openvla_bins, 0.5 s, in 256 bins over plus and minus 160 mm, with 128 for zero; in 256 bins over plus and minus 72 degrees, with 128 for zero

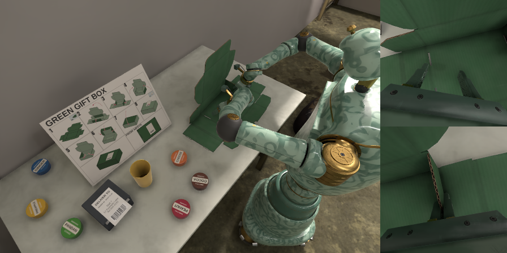R 259 -199 1315, -28 40 87, 62 -62 48, 3. L 155 -78 1180, -37 22 90, 86 -28 42, 70. Base. Camera 1835, -1 -62 -79

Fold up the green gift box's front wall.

128 128 128 128 128 128 0 197 152 89 110 149 176 163 128 128 128
